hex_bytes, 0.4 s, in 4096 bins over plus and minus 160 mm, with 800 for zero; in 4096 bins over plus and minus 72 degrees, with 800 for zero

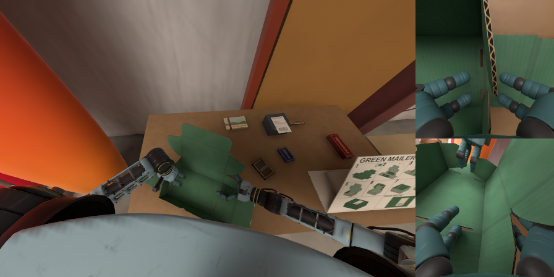R 73 655 178, -83 33 44, 32 -36 88, 80, tips 18 -48 131, 19 48 131, -19 48 131, -19 -49 131. L -173 673 202, 0 100 0, -92 0 38, 38, tips 19 27 111, 19 -27 112, -19 -27 112, -19 27 111. Base. Head 10 57. Camera 701, 0 84 54, 100 0 0

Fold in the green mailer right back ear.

8008008008008008004D68008008008008008008008008008008008008078008417FD8AF800B688007D97E78008327E480082A7E78007D47DD800800800800800
